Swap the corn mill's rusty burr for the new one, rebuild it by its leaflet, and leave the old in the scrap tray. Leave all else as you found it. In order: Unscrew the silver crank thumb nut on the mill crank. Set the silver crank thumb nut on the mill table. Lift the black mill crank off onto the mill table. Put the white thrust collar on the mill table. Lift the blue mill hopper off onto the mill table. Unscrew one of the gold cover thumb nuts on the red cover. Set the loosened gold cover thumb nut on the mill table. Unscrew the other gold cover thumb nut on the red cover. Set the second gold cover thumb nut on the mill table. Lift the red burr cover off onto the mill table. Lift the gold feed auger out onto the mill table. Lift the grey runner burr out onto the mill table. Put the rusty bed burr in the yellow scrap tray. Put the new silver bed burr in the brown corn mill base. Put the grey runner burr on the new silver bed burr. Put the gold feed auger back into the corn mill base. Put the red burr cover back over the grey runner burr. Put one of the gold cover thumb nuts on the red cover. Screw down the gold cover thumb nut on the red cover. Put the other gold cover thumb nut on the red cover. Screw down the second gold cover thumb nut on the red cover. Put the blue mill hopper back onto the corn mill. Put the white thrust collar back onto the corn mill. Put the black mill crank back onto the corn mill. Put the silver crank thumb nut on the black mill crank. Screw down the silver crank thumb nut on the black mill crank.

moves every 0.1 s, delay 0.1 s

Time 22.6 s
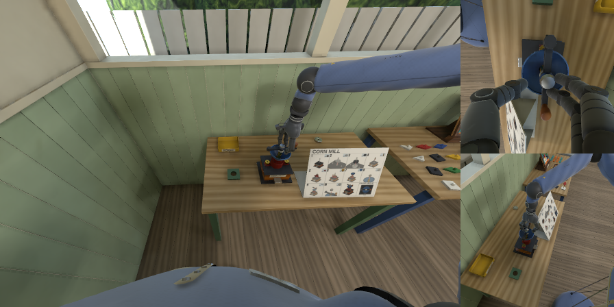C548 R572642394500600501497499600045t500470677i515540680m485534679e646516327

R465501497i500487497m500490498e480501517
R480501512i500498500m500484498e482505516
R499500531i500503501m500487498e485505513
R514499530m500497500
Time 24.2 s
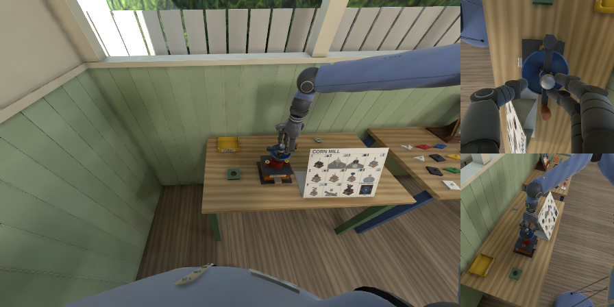C548 R572642394500600501497499600044t500470676i515540680m485534678e646515327

R465500496i500487497m500490499e482503516
R479499504i500498500m500484498
R495498514i500503501m500487498
R502499514m500497499
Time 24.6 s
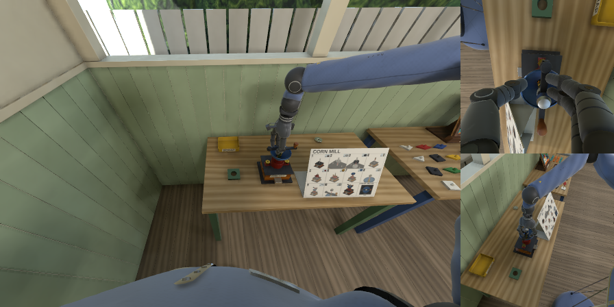C548 R562642395500600500496500600035t500469677i515526677m485529678e640515333

Rm500502500
Ri500502500
Ri500501500
hold
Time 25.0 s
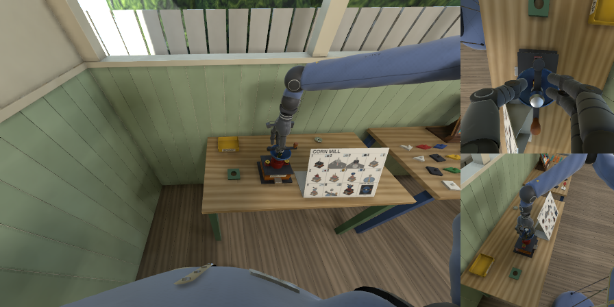C548 R563642398500600500496500600037t500469677i515529678m485529678e638516334

hold
R501498510
R505497519500499500500
R512497515
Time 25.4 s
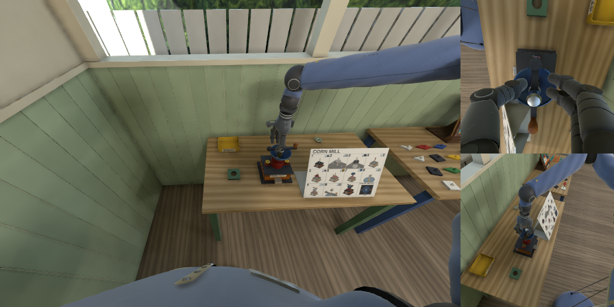C548 R563642400500600500496500600037t500469677i515529678m485529678e638516335

R519498506e507500495
R522498500e510499492
R527499501
R528500502t500510498
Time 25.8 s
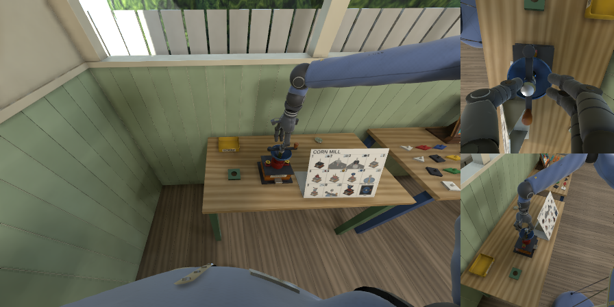C548 R571641403500600499496501600047t500459678i515529678m485529678e641515333

R524500500t500514497
R515500483t500513497
R506498466t500504499e519498482
R491496470t500498501
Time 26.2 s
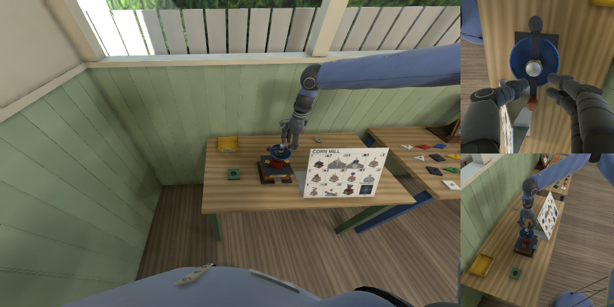C548 R579642399499600500495500600034t500473675i515529678m485529678e646516327

R477497485t500496501
R468499494t500497501
R466500496i500484497
R466500497i500483497e482501516
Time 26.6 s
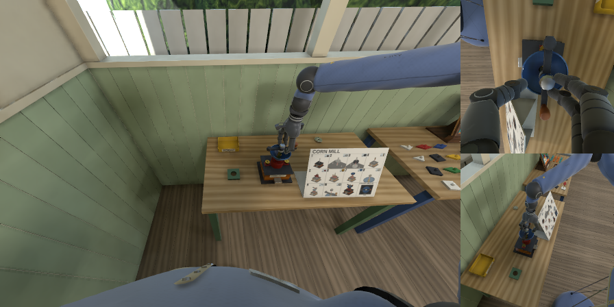C548 R571641394500600501496499600045t500469676i515538680m485536679e646515327

R467501499m500489499
R484500516i500499500m500485498
R503499533i500503501
R516500527m500499500e496503504
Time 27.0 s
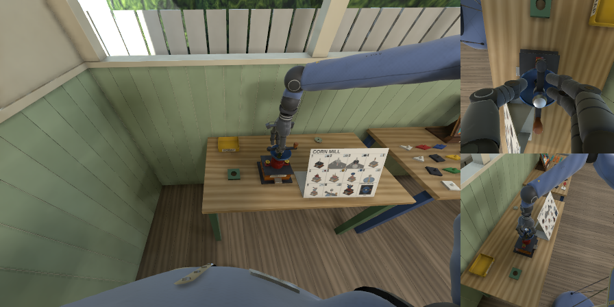C548 R563642399500600500495500600035t500469677i515526677m485529678e639515334

R521500512
R522498502
R526498501t500505499i500501500
R527499502t500512498m500501500
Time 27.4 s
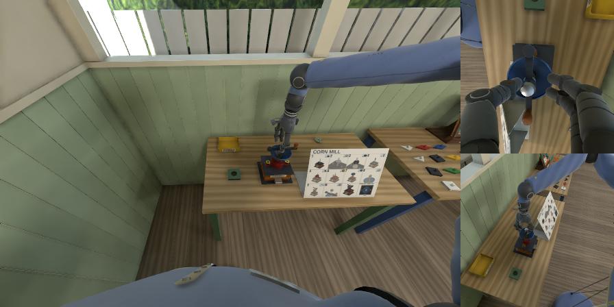C548 R571642403500600499496501600048t500458678i515529678m485529678e641516333

R523500500t500515498
R515499483t500513498e516498485
R506497466t500504499e518496482
R491496470t500498500
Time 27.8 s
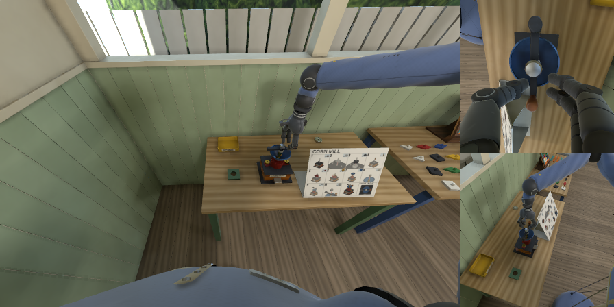C548 R579642399499600500495500600034t500473676i515529678m485529678e646515327

R478497485t500496501
R468499494i500492499
R466500496i500484497
R466499497t500499500i500483497e482502516
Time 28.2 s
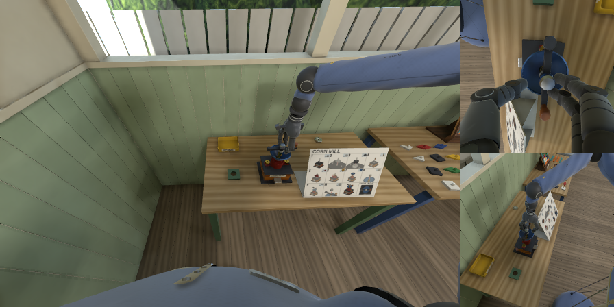C548 R571642394500600501496499600044t500470677i515538680m485535679e646515327

R468499497i500492498m500489498e481501516
R484500506i500500501m500485498
R501499515i500503501
R513498513m500499500
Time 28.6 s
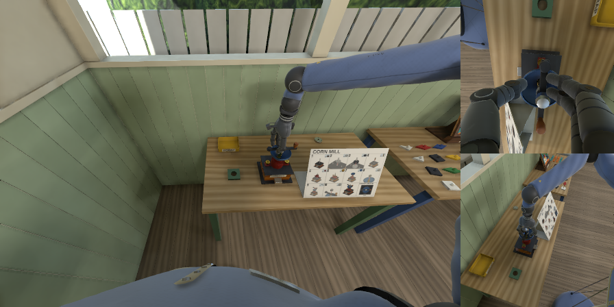C548 R562642395500600500495500600036t500469677i515526677m485530678e640515333

R518497506i500502500m500502500
R518497501
R516497499e508500493
R508498498
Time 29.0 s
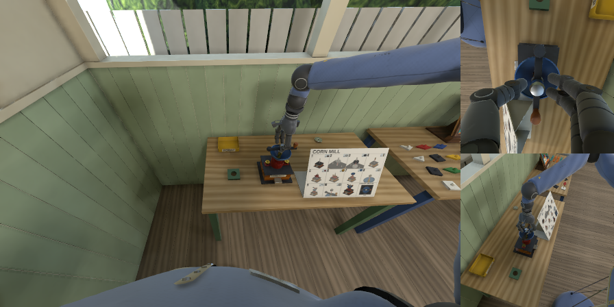C548 R570641398500600500495500600037t500469677i515529678m485529678e642515331

R501498499
hold
hold
R499500499t500505500i500496500m500496500
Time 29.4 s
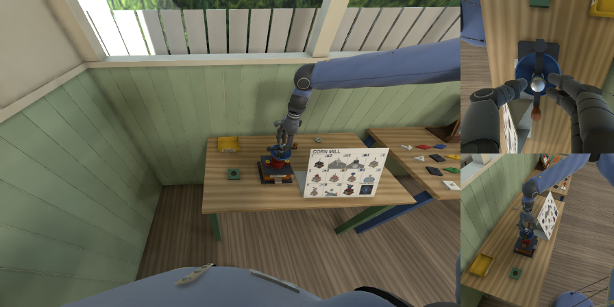C548 R571641398500600500495500600037t500469677i515529678m485529678e644514330

Ri500495500m500495500
R499500499t500505500i500495500
R499500499t500505500i500495500m500495500
R499500499500498500500t500505500i500495500m500495500
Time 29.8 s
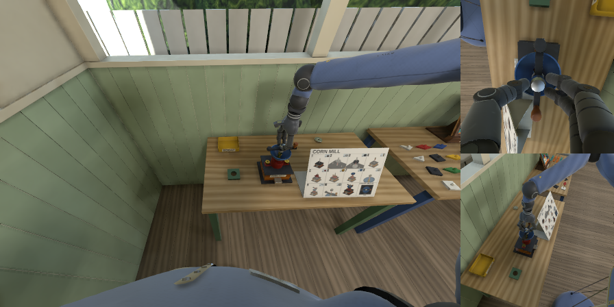C548 R571641398500600500495500600028t500474677i515525678m485525678e643515330

R499500499500493500500t500501500i500495500m500495500
R499499499500478500500t500502500i500499500m500499500
R499498499500462499500t500507497i500496498m500497498e496491501
R499498499500453499500t500513495i500492497m500493497
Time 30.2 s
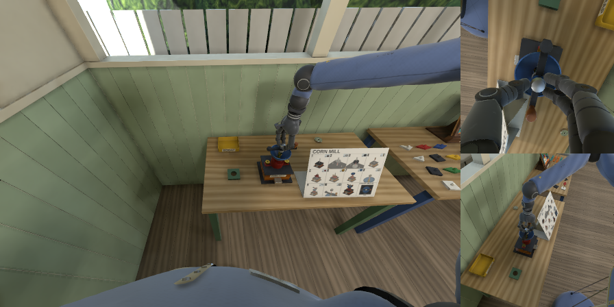C548 R571642398500600500472500596024t500476677i515522679m485522678e643514330

R499498499500450500500t500516494i500489496m500489496e494488501
R499498499500450500500
R499497500501450500500t500514495e493488501
R498498500500450500500i500489496
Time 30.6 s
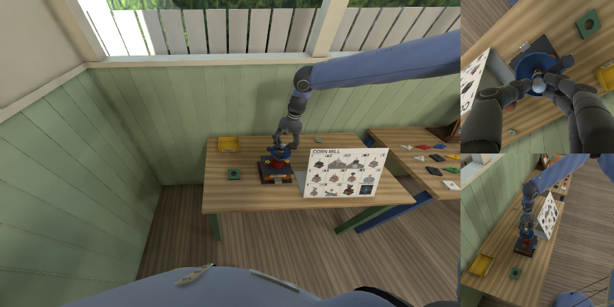C548 R572642398500600500415500552020t500478676i515521678m485521677e640509330

R498498499500451500500e492488502
R498498499500451500500
R498498499500451500500e491488502
R498498499500450500500
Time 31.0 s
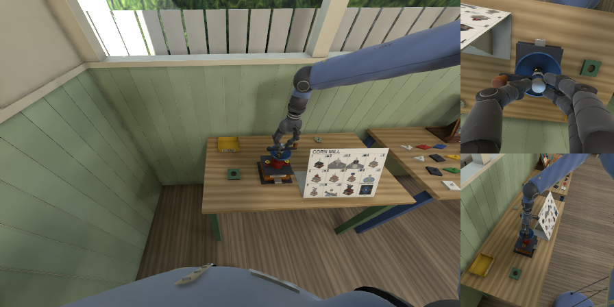C548 R572642399500600500402500481020t500478676i515521678m485521677e637503331

R497497499501450500500e489487502
R497498498501450500500
R498498498500450500500e489487502
R498498498500450500500
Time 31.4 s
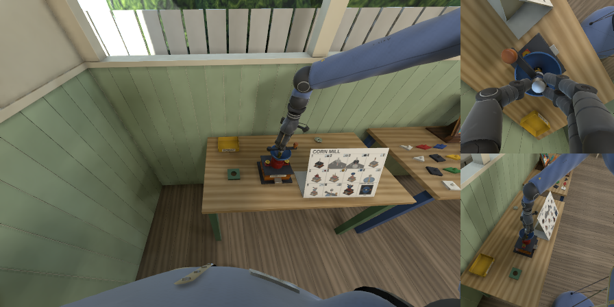C548 R572642399500600500442500419020t500478676i515521677m485521677e633496331

R498498498500451500500e486487503
R498498497500458500500
R498496497500477500500e498499501
R499494497500493500500e506507499
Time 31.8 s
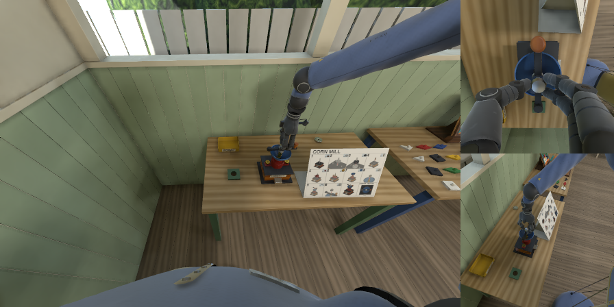C548 R572642399500600500503500400020t500478676i515520677m485520677e627490331

hold
R499497498
hold
hold
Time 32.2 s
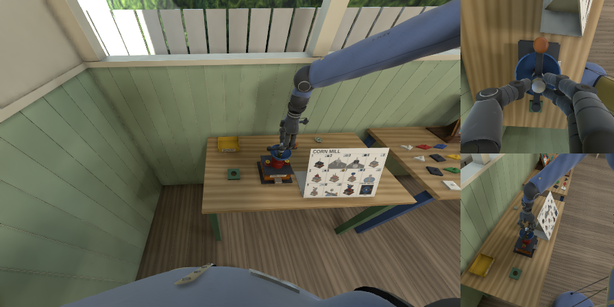C548 R571640399500600500505500400020t500478676i515521677m485521677e629490331

R498498500e503507502
R498495501e506511502
R498485501500501500500e513513498
R494474502500502500500e516516496
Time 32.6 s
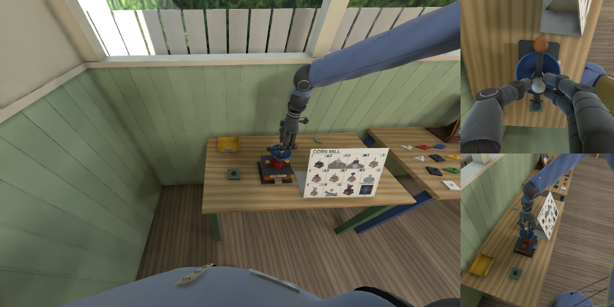C548 R571639399500600500505500400020t500478676i515521677m485521677e630492331

R480471508500505500500e506521505
R463478515500507499500e485516518
R452498521499509499500e467515530
R448517523499510500500e459520535
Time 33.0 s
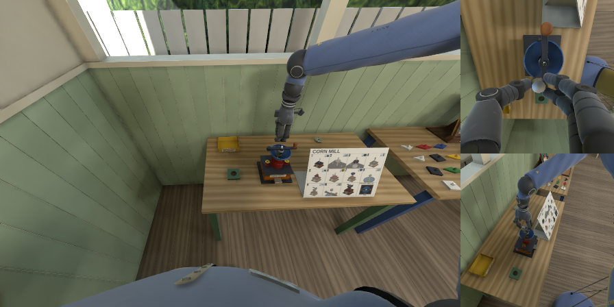C548 R561629405500600500497500400020t500478676i515521677m485521677e631498333

R452533521500511500500
R458540517501512500500
R464545514501512500500
R468549512501512500500
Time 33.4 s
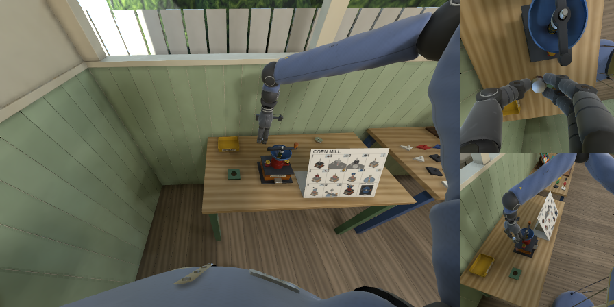C548 R542645413500600499480499402020t500478676i515521677m485521677e615508346

R473553510501512500500e473543521
R477556508501512500500e475544518
R482557507502511501500e481547514
R487558504502509501500e484549511
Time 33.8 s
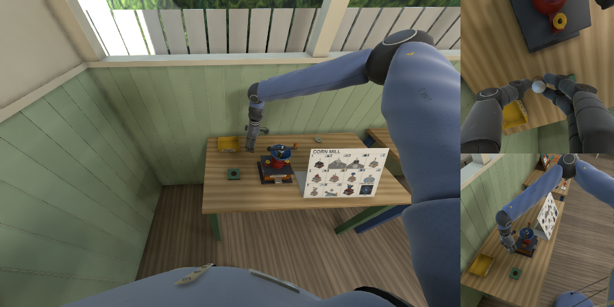C548 R531668418500600499463499407020t500478676i515521677m485521677e602526356

R493556502501507500500e488546508
R496552500501505500500e488541506
R498543499e491535504
R500533499502501500500e494526502
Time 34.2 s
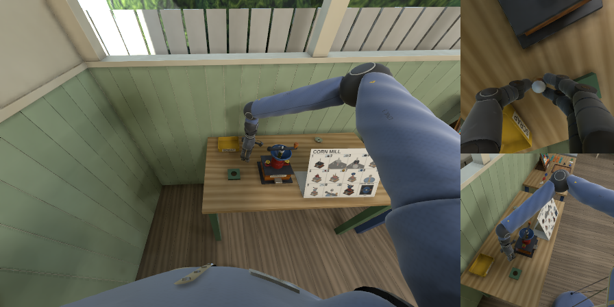C548 R528692419500600499455499411020t500478676i515521677m485521677e596544359

R501524499
R499518498
R499509499
hold
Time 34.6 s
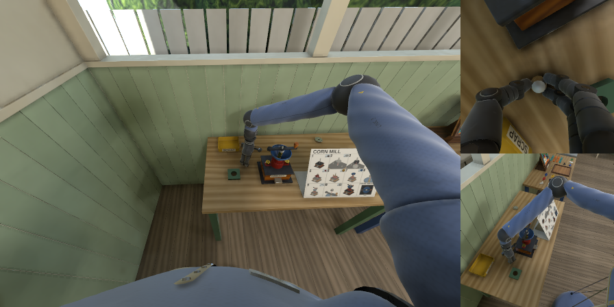C548 R529702419500600500454500411020t500478676i515521677m485521677e594552360

hold
Rt500507498i500495499m500495499
R500500499t500501500i500500501m500499500
R500499499t500498500i500502500m500501500
